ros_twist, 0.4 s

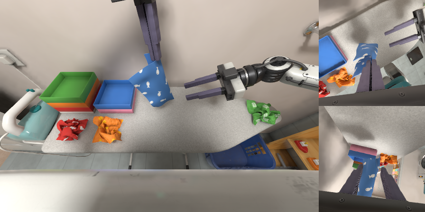R 434 -115 1032, 5 90 -43, -100 1 -9, 48. L 431 11 1183, -6 -16 -98, -33 -93 18, 2. Base. Head 0 55. Camera 142 0 1344, 57 0 -82, 0 -100 0

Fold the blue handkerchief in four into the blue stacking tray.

right_twist: {linear: {x: 0.005, y: 0.036, z: -0.026}, angular: {x: 0.14, y: -0.05, z: 0.01}}
right_gripper: {position: 0.048}
left_twist: {linear: {x: 0.008, y: 0.002, z: 0.009}, angular: {x: 0.00, y: 0.00, z: 0.17}}
left_gripper: {position: 0.000}
cmd_vel: {linear: {x: 0.000, y: 0.000}, angular: {z: 0.000}}
head: {pan: 0.00, tilt: 0.00}
